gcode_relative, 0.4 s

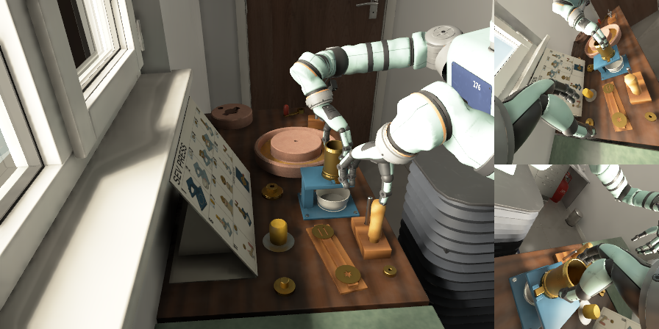R 452 44 170, 0 0 -100, -47 88 0, 51, tips 13 7 104, 18 72 105, 3 71 105. L 466 332 251, 0 0 -100, -58 81 0, 58, tips 13 -4 105, 18 -74 106, 4 -75 105. Base. Camera 668 903 661, 0 -86 -52, -100 3 -5

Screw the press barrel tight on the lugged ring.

T1 G91 G1 X0.4 Y-0.2 Z0.7 A0.0 B-0.3 C3.7 S31.3
T1 M100 (thumb) 2.2 23.9 -5.0
T1 M100 (index) -1.1 -14.4 -2.0
T1 M100 (middle) 1.1 -5.7 -1.9
T2 G91 G1 X-0.1 Y0.0 Z0.0 A0.0 B0.0 C0.0 S58.4
